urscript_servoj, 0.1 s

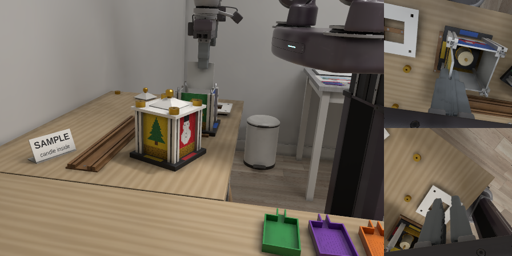R joints 33 0 36 114 0 30 -153, 303 -344 220, 0 0 -100, -86 -50 0, 13. L joints -44 35 8 106 0 32 29, 349 -86 178, 0 0 -100, 25 97 0, 2. Torso joints 768. Base. Camera 452 899 314, -7 -95 -32, -100 7 3
servoj([0.5678, -0.0085, 0.6270, 1.9915, 0.0027, 0.5282, -2.6667]) # right
rq_move(220) # right
servoj([-0.7604, 0.6140, 0.1323, 1.8414, -0.0047, 0.5512, 0.5146]) # left
rq_move(250) # left
set_torso([0.768])
set_base([0.000, 0.000, 0.0000])

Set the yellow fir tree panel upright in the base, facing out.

servoj([-0.7609, 0.6117, 0.1342, 1.8451, -0.0053, 0.5447, 0.5153]) # left
rq_move(255) # left
set_base([0.000, 0.000, 0.0001])
